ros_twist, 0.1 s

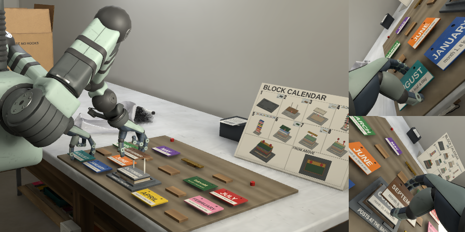R 456 6 101, 2 -3 -100, 100 -1 2, 54, tips 13 6 104, 20 73 105, 6 73 105, -8 35 49. L 414 256 24, 1 -1 -100, -100 1 -1, 60, tips 13 -3 104, 20 -75 105, 6 -76 106, -8 -34 55. Base. Camera -303 -1130 566, 61 75 -25, 78 -62 4

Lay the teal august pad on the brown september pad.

right_twist: {linear: {x: 0.001, y: 0.000, z: -0.032}, angular: {x: 0.00, y: 0.00, z: 0.00}}
right_gripper: {position: 0.040}
right_thumb: {thumb_x: 0.000, thumb_y: 0.000, thumb_z: 0.000}
right_index: {index_x: 0.000, index_y: 0.000, index_z: 0.000}
right_middle: {middle_x: 0.000, middle_y: 0.000, middle_z: 0.000}
right_ring: {ring_x: 0.000, ring_y: 0.000, ring_z: 0.000}
left_twist: {linear: {x: 0.000, y: 0.000, z: 0.000}, angular: {x: 0.00, y: 0.00, z: 0.00}}
left_gripper: {position: 0.051}
left_thumb: {thumb_x: -0.004, thumb_y: -0.017, thumb_z: 0.000}
left_index: {index_x: 0.000, index_y: 0.020, index_z: 0.000}
left_middle: {middle_x: 0.000, middle_y: 0.024, middle_z: 0.000}
left_ring: {ring_x: 0.000, ring_y: 0.000, ring_z: 0.000}
cmd_vel: {linear: {x: 0.000, y: 0.000}, angular: {z: 0.00}}
